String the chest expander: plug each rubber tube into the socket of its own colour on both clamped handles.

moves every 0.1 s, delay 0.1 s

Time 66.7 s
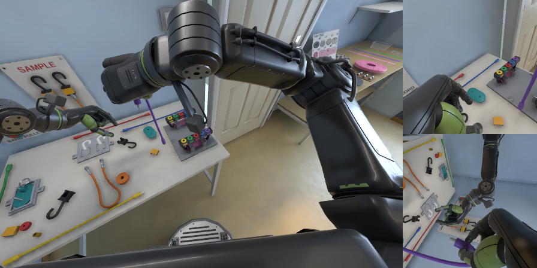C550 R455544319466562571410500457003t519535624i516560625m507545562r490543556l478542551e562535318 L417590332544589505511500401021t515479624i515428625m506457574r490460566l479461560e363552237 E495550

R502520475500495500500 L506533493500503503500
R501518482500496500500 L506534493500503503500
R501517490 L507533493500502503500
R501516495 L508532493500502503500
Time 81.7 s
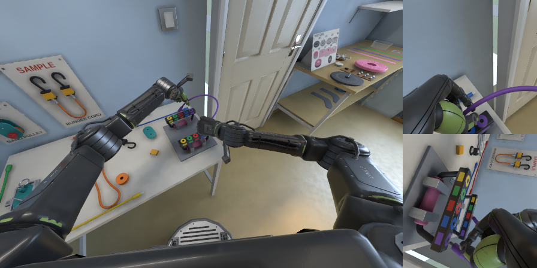C550 R502611360511556582401503511000t524545620i517552623m507545562r490543556l478542551e595578299 L479609400540590514529502404004t516466624i516438625m506456573r490460563l479461557e425572304 E495550

R495460495500497500500t494510496i502487494 L496497497t499508500i499493500m500500502r500500502l500500502
R493452492500496501500t492495504i499503503m499498512r500497510l501497509 L480490493t500501500i500499500r500500502
R491448491499495501500 L463482487i500501500r500500502e464496490
R489448490499495500500t495498502i500500501r500499508 L455477481
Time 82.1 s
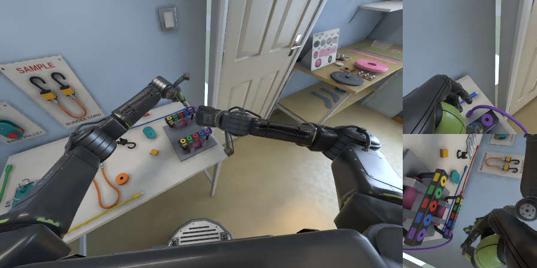C550 R500594358506556583400502506000t518542623i516555625m506543569r490540561l479539556e595570302 L473607398540591514529502404023t515479624i515427625m506457574r490460565l479461559e421572303 E495550

R489446489499495500500t498502500i500495500e495465511 L456476475500501499500
R491455491499496500500t501510497i502490497m500501499r500501500l500501499 L467480475
R496476495t502519492i504481491m500500497r500500497l500500498 L484489485
Rt502520492i504480491m500500497l501500497
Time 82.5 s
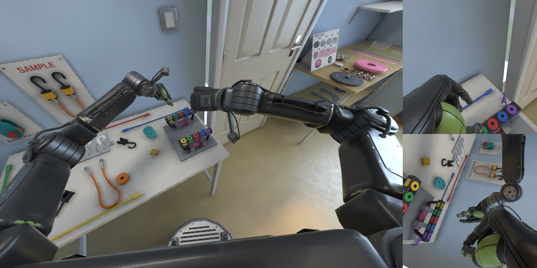C550 R496574354501557582400503499000t515542624i517552626m506544573r490541565l479539559e595556307 L457598389541590514529502404022t515479624i515427625m506457575r490460566l479461559e403570296 E495550

Rt501511496i502490496m500500497r500500497l501501497
Rt501504499i501497499m500500497r500500497l501501497
R500499499t501503499m500500497r500500497 L500498499
Rm500500497r500501497l500500498
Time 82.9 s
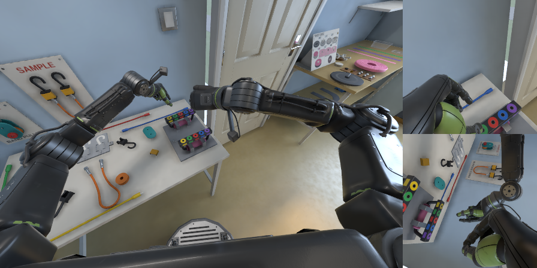C550 R496574354501557582400503499000t515542624i517553626m506543569r490540561l479540555e594556306 L457598389541590513528501404022t515479624i515427625m506457575r490460566l479461559e402570295 E495550

Rr500501499l499501499
Ri501496499 L500499499
Rm500500501l500500501
hold
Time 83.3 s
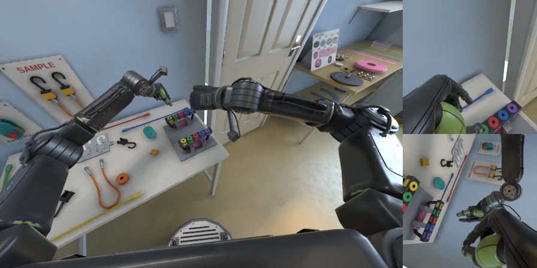C550 R496574354501557582400503499000t515542624i517554626m506544567r490541560l478541554e594556306 L457598389541590514528502404022t515479624i515427625m506457575r490460566l479461559e403570296 E495550

hold
Rt500503498
hold
hold
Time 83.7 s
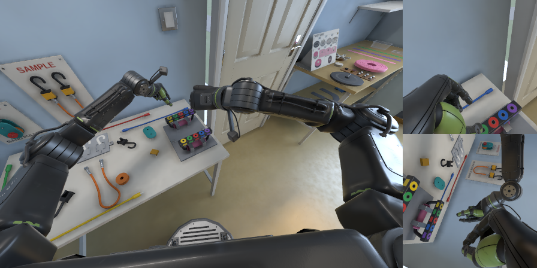C550 R496574354501557582400503499000t515542624i517553626m506544568r490541560l479540555e594556306 L457598389541590514528502404022t515479624i515427625m506457575r490460566l479461559e403570296 E495550

hold
hold
hold
hold
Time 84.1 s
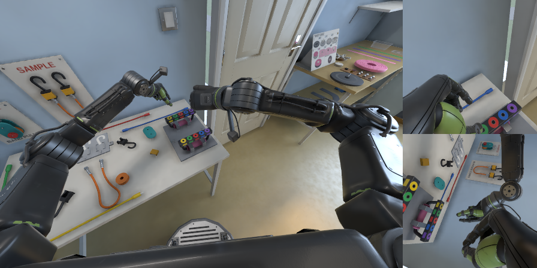C550 R496574354501557582400503499000t515542623i518553626m506544568r490541560l479540555e594556306 L457598389541590514528502404022t515479624i515427625m506457575r490460566l479461559e403570296 E495550

Ri500497499
hold
hold
R502499499499501500500 L499497498
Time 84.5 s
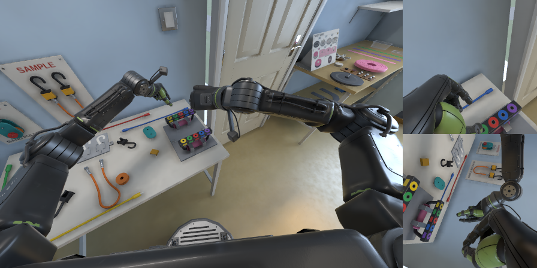C550 R496574354501557582400503499000t515542623i517553626m506544568r490541560l479540555e594556306 L457598389541590514528502404022t515479624i515427625m506457575r490460566l479461559e403570296 E495550

R511496499494504503500t500501500i500500499m500500501r500500501 L492489496
R522493500489507506500t500490501i499509501m500500503r500500502l500500502 L484479493500501499500
R527491501486509507500t500480501i498519501m500500505l500499504 L479475489500502499500
R528491501485509508500t500479500i498519500m500500505r500500502l500499504 L479476486500502499500
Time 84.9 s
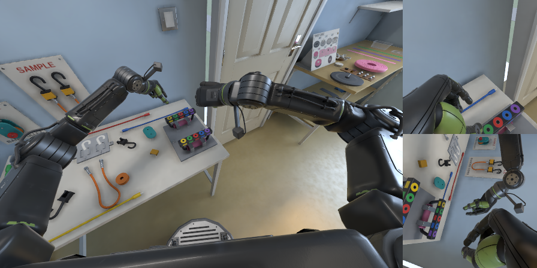C550 R502573354503566575400498506000t515537624i517558626m506543570r490541561l478540556e597555304 L453593388542590513528501404022t515479624i515427625m506457575r490460566l479461559e400569294 E495550

R528491501485509508500t500487500m500500502r500500502 L479479483500502499500
R528492502486510507500m500500501 L480481481
R527492502486510507500r499500502 L481484478500502499500
R527493501485509507500 L481486476
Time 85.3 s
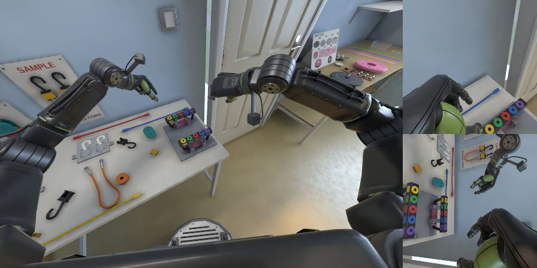C550 R514570355505581558403490522024t515520624i515574626m506543574r490541564l478539559e604552299 L444584381543589512525501403022t515479624i515427625m506457575r490460566l479461559e391566289 E495550

R528493501485509507500t500501500 L481488474500501499500
R528493501486509507500r500499501 L482488474500502499500
R528492502486510507500 L482488474500502499500
R529493502485510507500 L481488473500502499500e480492476
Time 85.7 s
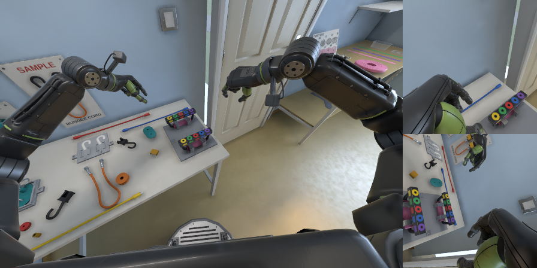C550 R528568356501593536409486540023t515521624i515574626m506543574r490540565l478539559e611551293 L435579369545589512523501403022t515479624i515427625m506457575r490460566l479461559e380564278 E495550

R529493502485509507500r500500501 L482489473
R528493502486509507500 L482489474500501499500
R528493502486510507500 L482489474500502499500
R528494501485510507500 L482489474500502499500
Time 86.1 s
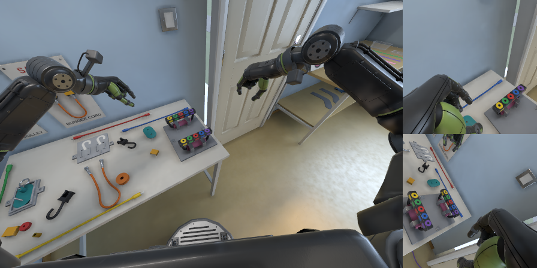C550 R540566356494599514417487555023t515521624i515574626m506543574r490540566l478539559e614550289 L427575357546588511521501402022t515479624i515427625m506457575r490460566l479461559e372561267 E495550

R529494501485509507500 L482489473500502499500
R529493502486509507500 L482489473
R529493502486509507500e504494496 L482488473500501499500
R529494502485510507500 L482488474500502499500
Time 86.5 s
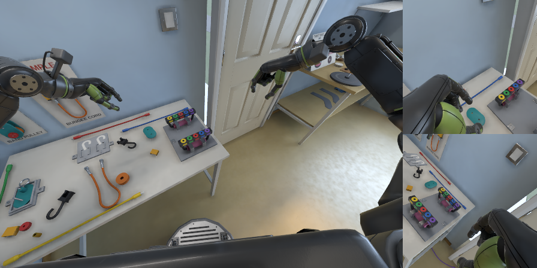C550 R552563357484599494427493568023t515521624i515574626m506543574r490540566l478539559e616548286 L419570346548587510519501402022t515479624i515427625m506457575r490460566l479461559e367558254 E495550

R529494501485510507500 L482489474500502499500
R526495501487508507500 L483489476500502499500
R517497500492505504500 L489493484
hold
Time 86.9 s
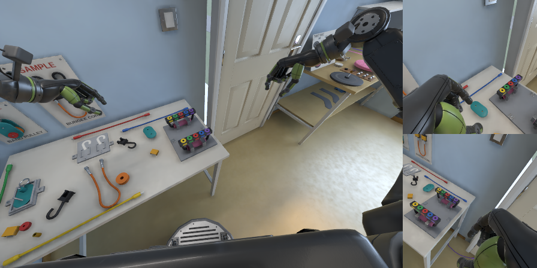C550 R562561357474594479435499576023t515521624i515574626m506543574r490540566l478539559e616547286 L413567338549587509517501401022t515479624i515427625m506457575r490460566l479461559e364554245 E495550

R500499500
hold
hold
B502498499
